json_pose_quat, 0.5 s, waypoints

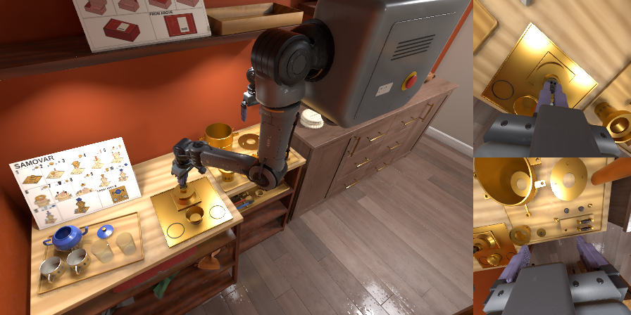R 464 1 1092, 0 0 -100, 0 -100 0, 94. L 389 415 917, 19 9 -98, 47 -88 1, 11. Base. Camera -360 598 1732, 63 -39 -67, -51 -86 3
{"right": {"position": [0.464, 0.001, 1.092], "rotation": [0.000, 1.000, 0.000, 0.000], "gripper": 0.094}, "left": {"position": [0.389, 0.415, 0.917], "rotation": [0.023, -0.964, -0.243, -0.102], "gripper": 0.011}, "base": [0.000, 0.000, 0.000]}

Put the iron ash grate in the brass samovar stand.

{"left": {"position": [0.388, 0.413, 0.913], "rotation": [0.023, -0.965, -0.242, -0.102], "gripper": 0.000}}
